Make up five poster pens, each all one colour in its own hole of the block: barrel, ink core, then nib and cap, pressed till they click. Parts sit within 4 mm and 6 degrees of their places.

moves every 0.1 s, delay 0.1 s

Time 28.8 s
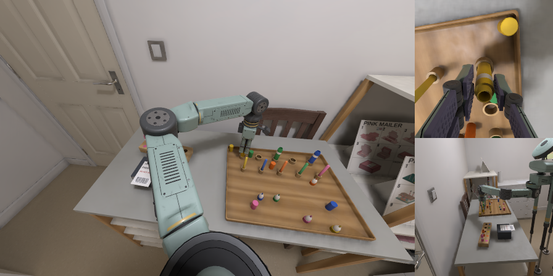C543 R546627365500600500529500596021e466563323

hold
hold
R500487500500500500495
R498473500
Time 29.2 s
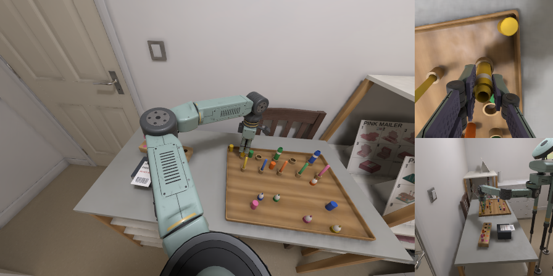C543 R546627365500600500529500596020e466563323

R485465501
R471466503
R458474505
R452482506
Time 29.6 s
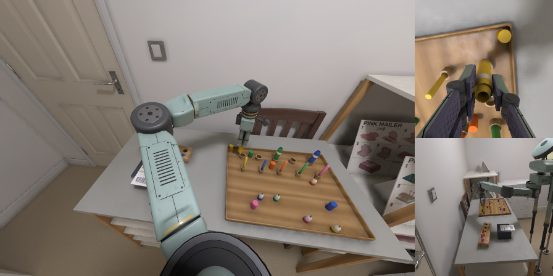C543 R538613366500600501529499596020e459557318

R448487506
R448491505
R447492505
R448493506
